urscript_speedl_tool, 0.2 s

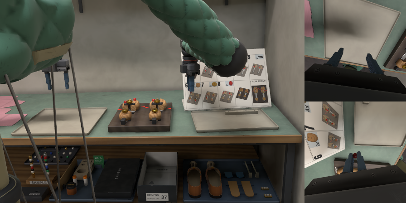R 159 380 1437, 0 100 0, 25 0 -97, 12. L -441 335 1412, 0 100 0, 100 0 -9, 70. Base. Camera 507, -1 29 96, 100 5 0

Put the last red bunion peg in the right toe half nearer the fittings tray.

speedl(in_tool([-0.220, -0.095, 0.004, 0.02, -0.02, -0.73]), a=5) # right
rq_move(255) # right
speedl(in_tool([0.000, -0.002, 0.000, 0.00, 0.00, 0.00]), a=5) # left
rq_move(93) # left
set_base([0.000, 0.000, 0.00])
